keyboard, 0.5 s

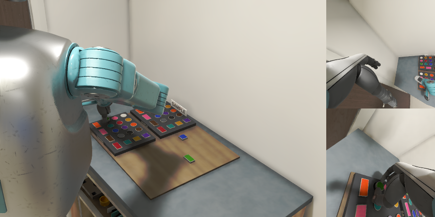R -205 800 1246, 10 99 2, -8 -1 100, 11, tips 18 28 107, 18 64 108, 7 45 63. L -315 231 1178, 0 100 0, -10 0 -99, 96, tips 15 12 123, 21 -106 124, 4 -106 125. Base. Camera 830, 1 51 86, 100 -3 0

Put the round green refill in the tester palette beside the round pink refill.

R> a2 f5 s1 x11
